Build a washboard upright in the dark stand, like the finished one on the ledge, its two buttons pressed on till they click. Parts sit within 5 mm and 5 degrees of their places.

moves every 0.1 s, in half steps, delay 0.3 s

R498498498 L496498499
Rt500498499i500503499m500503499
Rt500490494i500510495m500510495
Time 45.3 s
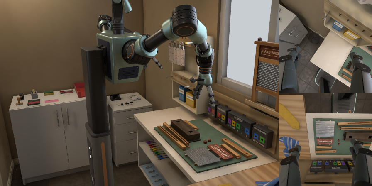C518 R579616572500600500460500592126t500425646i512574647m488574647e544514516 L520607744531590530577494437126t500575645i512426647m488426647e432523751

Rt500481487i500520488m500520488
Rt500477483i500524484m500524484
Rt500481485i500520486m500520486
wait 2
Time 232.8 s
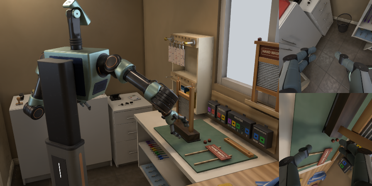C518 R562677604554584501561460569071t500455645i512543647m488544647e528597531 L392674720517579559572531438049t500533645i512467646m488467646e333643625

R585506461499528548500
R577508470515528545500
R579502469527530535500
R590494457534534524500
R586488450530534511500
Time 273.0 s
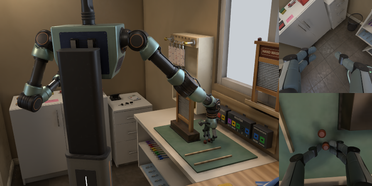C518 R601695617498600503465496594017t500482645i512516647m488517647e554594567 L378641681496579561589531466049t500533645i512467646m488467646e354610571

R497498499t500503499i500498499m500498499
Rt500508497i500494498m500495498
Rt500513495i500491497m500493497
R497492499t500510496i500493497m500494498
R497484499t500509496i500493497m500493497
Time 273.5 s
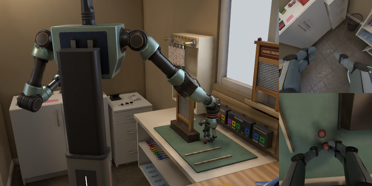C518 R601695617498600503465496594012t500484646i512514647m488513647e554594567 L378641681496579561589531466049t500533645i512467646m488467646e354610571

R499470498
R499454496t500509496
R494444485499506498500
R485442465497514497500
R459450449496522500500t500510496i500492497m500492497
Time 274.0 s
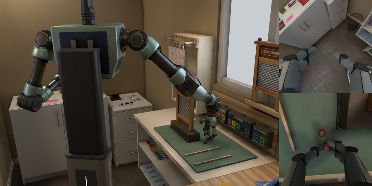C518 R600690617499600503465496594010t500486645i512512646m488513646e557591563 L378641681496579561589531466049t500533645i512467646m488467646e354610571

R424462441493528505500t500511496i500491497m500491497
R392478447495532510500t500512495m500490496
R370486457497534514500
R369492481502534516500
R369492509509534518500
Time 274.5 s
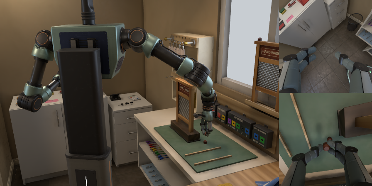C518 R586679605498600499485500599009t500486645i512512646m488513646e566571547 L378641681496579561589531466049t500533645i512467646m488467646e354610571

R381488541517534517500
R398484575524534512500
R421478601531530508500
R443472614531526503500
R455466622530524499500
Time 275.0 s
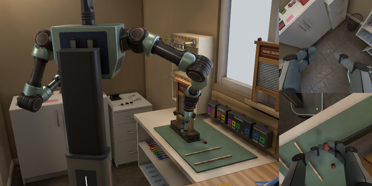C518 R555677611486598513515490598009t500486645i512512646m488513646e564570541 L378641681496579561589531466049t500533645i512467646m488467646e354610571

R462460626527524498500
R465450621525526497500
R466440613522530496500
R464426602519538495500
R464414580514546497500
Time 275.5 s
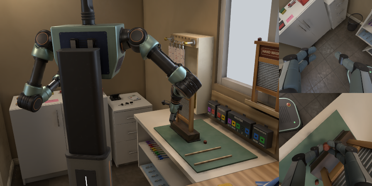C518 R543667642492592539537467587009t500486645i512512646m488513646e550590544 L377641681496579561589531466049t500533645i512467646m488467646e354610571

R468414551511550500500
R478430515505546502500
R486450492503536501500
R495468487501524502500
R498484490500512500500
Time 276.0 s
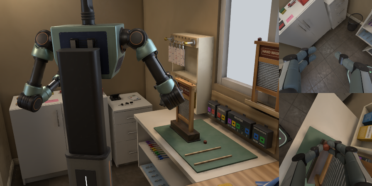C518 R536648660511587548566457562009t500486645i512512646m488513646e534606553 L377641681496579561589531466049t500533645i512467646m488467646e354610571

R500494494500504500500
R499498498
hold
hold
hold
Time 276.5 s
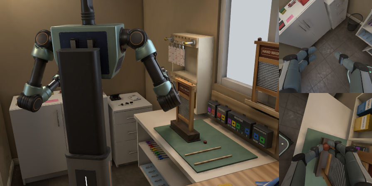C518 R535644659516587547573458554009t500486645i512512646m488513646e532607553 L377641681496579561589531466049t500533645i512467646m488467646e354610571

hold
R499500498
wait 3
B502504500
B508514500
B517528499
B524539498
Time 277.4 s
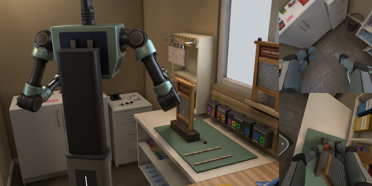C518 R535644659515587547572457554009t500486645i512512646m488513646e532607554 L377641681496579561589531466049t500533645i512467646m488467646e354610572

B527546498
B526545499
B522538499
B515525499
B505509500
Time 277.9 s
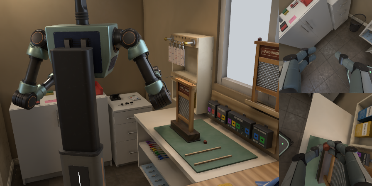C518 R520644671516587547572457554009t500486645i512512646m488513646e514607567 L362642694496579561589531466049t500533645i512467646m488467646e336610586

hold
hold
hold
hold
hold
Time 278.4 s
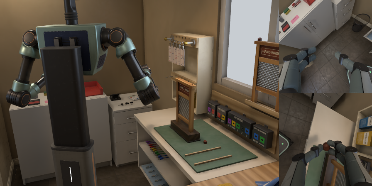C518 R513644677516587547573457554009t500486645i512512646m488513646e510606571 L355641700496579561589531466049t500533645i512467646m488467646e332610590

hold
hold
hold
hold
R503496497
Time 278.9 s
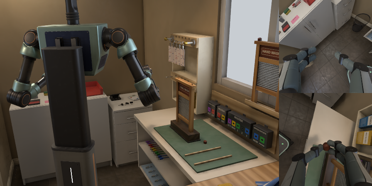C518 R512644678516587547573457554009t500486645i512512646m488513646e509607572 L354642701496579561589531465049t500533645i512467646m488467646e331610591

R512488498496500501500i500490496m500490496
R527476498493502505500
R553454503488504509500
R574430508482508509500
R585406514478512509500
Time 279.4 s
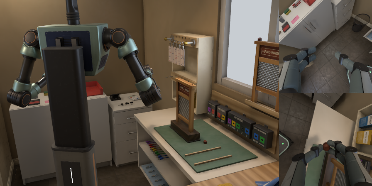C518 R514642677515588546573459555009t500486645i512512646m488513646e516603573 L355641700496579561589531466049t500533645i512467646m488467646e331610591

R581394516478514509500
R575388510480514510500
R573382500480516510500
R573388484479518512500
R574400469477520513500
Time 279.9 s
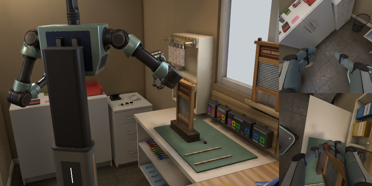C518 R534622680511595530581474553009t500486645i512512646m488513646e543579587 L355641700496579561589531466049t500533645i512467646m488467646e331610591

R573432455476522511500
R566468449478522509500
R547496456482516505500
R529508469488512502500
R511514485
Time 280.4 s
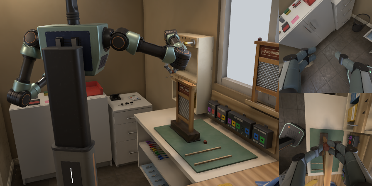C518 R553598673504599509591492541009t500486645i512512646m488513646e552560591 L355641700496579561589531466049t500533645i512467646m488467646e331610591

R500512494
R497506497499500498500
R497502497
hold
hold
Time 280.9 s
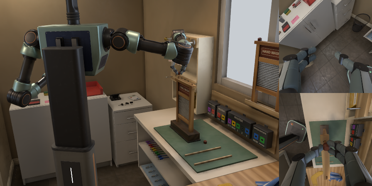C518 R559601668503600501594497535009t500486645i512512646m488513646e552558589 L355641700496579561589531466049t500533645i512467646m488467646e331610591

hold
hold
hold
R495496498
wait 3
R497500497
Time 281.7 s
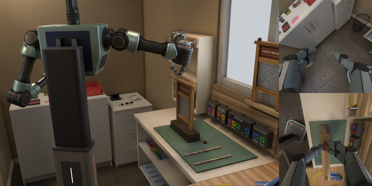C518 R558601668503600501594497535009t500486645i512512646m488513646e552558590 L355641700496579561589531466049t500533645i512467646m488467646e331610591

R495502498
R495504498
R495508498
R495510498
R495512498
R496512500
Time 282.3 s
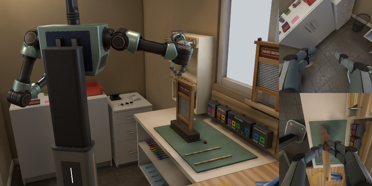C518 R558602668503600501594497535009t500486645i512512646m488513646e552559589 L355641700496579561589531466049t500533645i512467646m488467646e331610591

R497512499
R497510499
R497506497
hold
hold
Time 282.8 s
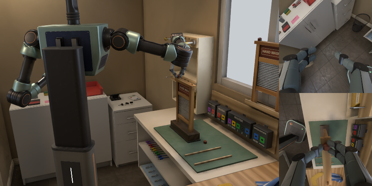C518 R557606668503600501594497535009t500486645i512512646m488513646e551561589 L355641700496579561589531466049t500533645i512467646m488467646e331610591

hold
Rt500506498i500495498m500495498
Rt500501500i500499500m500499500
Rt500498500i500502500m500502500
Rt500497500i500503500m500503500
Rt500497500i500503500m500503500
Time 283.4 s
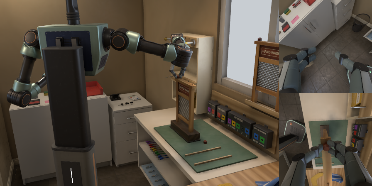C518 R557607668503600501594497535010t500486645i512512646m488513646e551561589 L355641700496579561589531466049t500533645i512467646m488467646e331610591

hold
hold
hold
hold
hold
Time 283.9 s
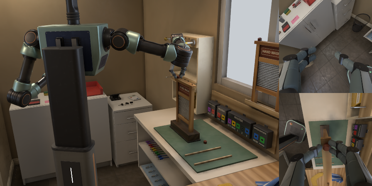C518 R557607668503600501594497535017t500482645i512516647m488517646e551561589 L355641700496579561589531466049t500533645i512467646m488467646e331610591

R499492498501500502500
R499484498500500504500
R499482498498500505500t500505500i500495500m500495500
R499486498
Rt500505500i500495500
R497494497500500500500t500505500i500494500m500495500
R497496497t500505500i500495500m500495500
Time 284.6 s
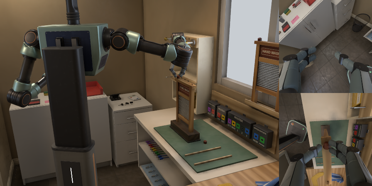C518 R558604668500600500594500535014t500484646i512514647m488515647e551561591 L355641700496579561589531466049t500533645i512467646m488467646e331610591

Rt500505500i500494500m500495500
R499502498t500500499i500495500m500494500
R499514498t500499499i500495499m500494499
R502524499t500508497i500494497m500495498
R502534499i500497498m500497498
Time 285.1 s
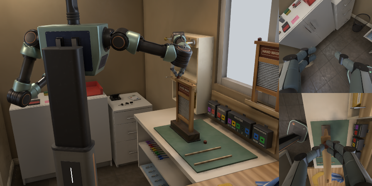C518 R558604668500600500594500535003t500489646i512509648m488510647e551561591 L355641700496579561589531466049t500533645i512467646m488467646e331610591

R503540501i500496498m500497498
R504546500
R507542502
R506530500
R504520500
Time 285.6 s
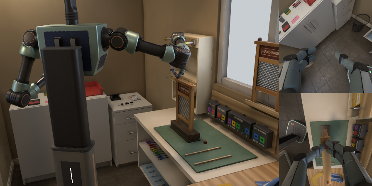C518 R557605668501600501594498535003t500489645i512508646m488510646e550564591 L354641700497579561589530466049t500533645i512467646m488467646e331610591

R504512499
R501508497t500503499i500497499m500497499
R499512496t500499500i500499500m500499500
R496514495t500498500i500501500m500501500
R496516495t500497500i500503500m500503500
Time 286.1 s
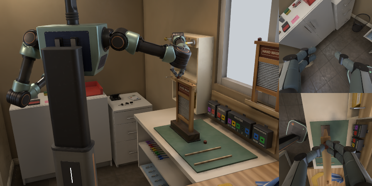C518 R558604669501600501594499535003t500490645i512509647m488511647e551562591 L355641700496579561589531466049t500533645i512467646m488467646e331610591

Rt500499500i500501500m500501500
R502516499t500499500i500503500m500503500
Rt500499500i500503501m500503501
hold
R499510498i500504502m500503502
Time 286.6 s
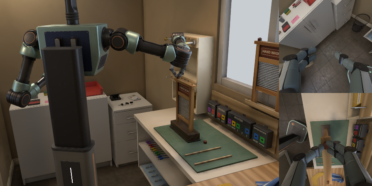C518 R557605668501600501594499535006t500487645i512509645m488511645e551562590 L355641700496579561589531466049t500533645i512467646m488467646e331610591

R499506496m500503502
R499500496i500503502
R499494496t500502500m500499500
hold
Rt500502499i500498500m500498499
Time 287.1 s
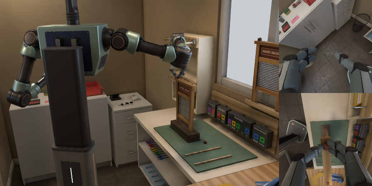C518 R558606668500600500594500535013t500485646i512513647m488516647e551562590 L355641700496579561589531466049t500533645i512467646m488467646e331610591

Rt500502499m500497498
Rt500502499i500497499
Rm500497498
R497498499t500503499i500496498m500497499
R497500499m500497499
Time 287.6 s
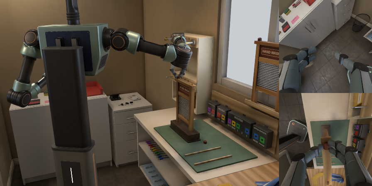C518 R558605668500600500594500535012t500485646i512514648m488515647e551562590 L355641700496579561589531466049t500533645i512467646m488467646e331610591

R497502497m500497499
R497504497i500496498
R497500497t500494499i500506499m500506500
R499494498t500493499i500508499m500507500
R502476499501502497500t500492499i500509499m500508500
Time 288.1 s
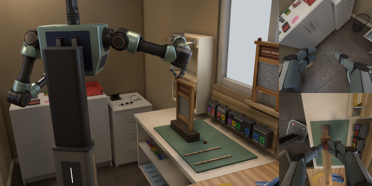C518 R558606668500600500594500535011t500485646i512513647m488515646e551562590 L355641700496579561589531466049t500533645i512467646m488467646e331610591

R504448500502506493500t500496500i500506500m500504500
R517436504506516483500t500497501i500503501
R538446509511532468500t500499501m500500501
R562476510513546463500
R586514507516552468500
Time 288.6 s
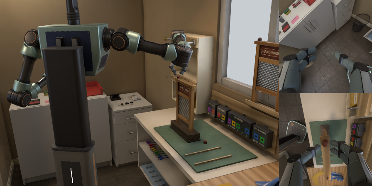C518 R560598669506600502595494530027t500477645i512522646m488522646e552559591 L355641700496579561589531466049t500533645i512467646m488467646e331610591

R598552499514546480500
R598580481506536489500
R588594466501526497500
R576602453499518503500
R568604442498512505500
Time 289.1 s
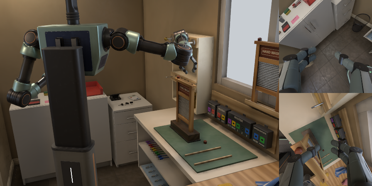C518 R582604670530595504595471490028t500477645i512522647m488522647e552560590 L355641700496579561589531466049t500533645i512467646m488467646e331610591

R559604432496508506500
R553600421496504506500
R549598415495502504500
R543590411495500504500
R534590405494496507500
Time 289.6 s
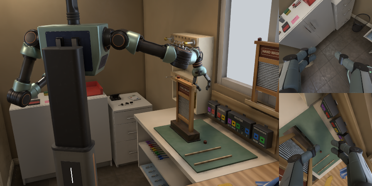C518 R600632654525597498595475480028t500477646i512522647m488522647e550563585 L355641700496579561589531466049t500533645i512467646m488467646e331610591

R528586401494490507500
R519586394494484507500
R504584393497478508500
R486586396495468510500
R460582415499456513500
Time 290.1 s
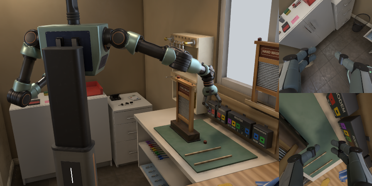C518 R609656629520598494597480487028t500477646i512522647m488522647e548566579 L355641700496579561589531466049t500533645i512467646m488467646e331610591

R434574446501448519500
R426562475503450518500
R435548497504462516500
R456536504504476509500
R480524503
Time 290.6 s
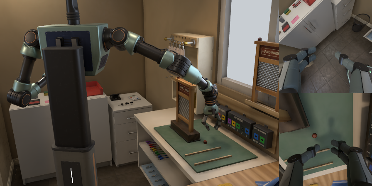C518 R598676611508600499597493524028t500477646i512522647m488522647e544571571 L355641700496579561589531466049t500533645i512467646m488467646e331610591

R494516500501498502500
R497510499
R497504499
R497500499
hold
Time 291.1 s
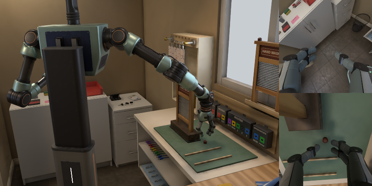C518 R593683612503600502594497535028t500477646i512522647m488522647e541577571 L355641700496579561589531466049t500533645i512467646m488467646e331610591

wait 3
R498498501
hold
R498498501
hold
hold
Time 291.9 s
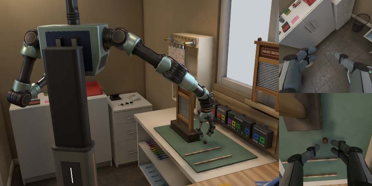C518 R592684612503600501594497534028t500477646i512522647m488522647e541578571 L355641700496579561589531466049t500533645i512467646m488467646e331610591

R499502498
R499508498
R497518499
R497526499
R497530499
R497528499
R497526499
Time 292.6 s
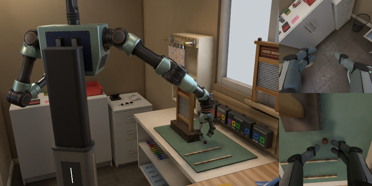C518 R593687612503600502594497534028t500477646i512522647m488522647e539582574 L355641700496579561589531466049t500533645i512467646m488467646e331610591

R497522499
R497514499
R497508499
hold
hold
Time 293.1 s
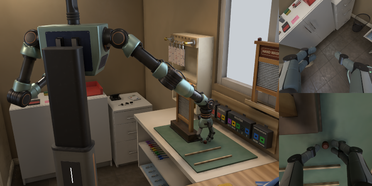C518 R592694612503600502594497534028t500477646i512522647m488522647e536588580 L355641700496579561589531466049t500533645i512467646m488467646e331610591

hold
Rt500505500i500495500m500494500
hold
Rt500505500i500495500m500494500
Rt500505500i500495500m500494500
Rt500505500i500495500m500494500
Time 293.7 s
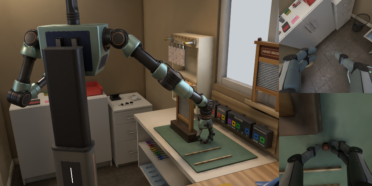C518 R592695612503600501594497534024t500479646i512520647m488520647e535588580 L355641700496579561589531466049t500533645i512467646m488467646e331610591

Rt500505500i500495500m500494500
Rt500501500i500494500m500498500
Rt500504498i500497498m500497498
Rt500509496i500494497m500493497
Rt500514494i500492496m500490496
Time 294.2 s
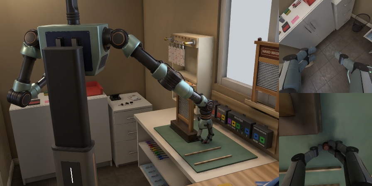C518 R592695612503600501594497534012t500484646i512514647m488513648e535588580 L355641700496579561589531466049t500533645i512467646m488467646e331610591

R499494498i500491496
R499486498i500490496
R499470498
R499454496
R498448484499498496500
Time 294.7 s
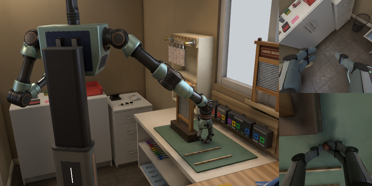C518 R592695612503600501594497534009t500486645i512513646m488511646e536588579 L355641700496579561589531466049t500533645i512467646m488467646e331610591

R497454465496494495500
R485466439492490495500
R464484419490484495500
R435496422487478501500
R402502446488476509500
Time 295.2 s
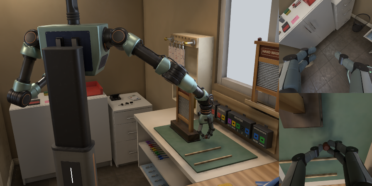C518 R592684607506600499593495537009t500486645i512513646m488511646e542574567 L355641700496579561589531466049t500533645i512467646m488467646e331610591

R379502480489476517500
R374498517493476520500
R379492547495476521500
R393482572500476517500
R409474591502476512500
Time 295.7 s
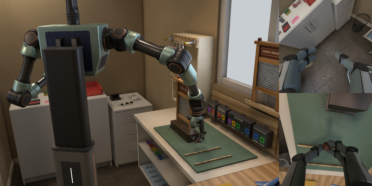C518 R570684594501600491584505555009t500486645i512513646m488511646e545561561 L355641700496579561589531466049t500533645i512467646m488467646e331610591

R425466604505478507500
R438460612510478503500
R452454615512478498500
R464448617512482493500
R471444619515484490500
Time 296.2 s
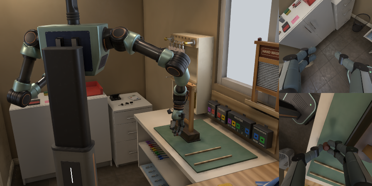C518 R546678616492599491569512571009t500486645i512513646m488511646e542569562 L355641700496579561589531466049t500533645i512467646m488467646e331610591

R476438616517486489500
R481436612518488486500
R483434612521490483500
R483436605523492482500
R484440596524494484500
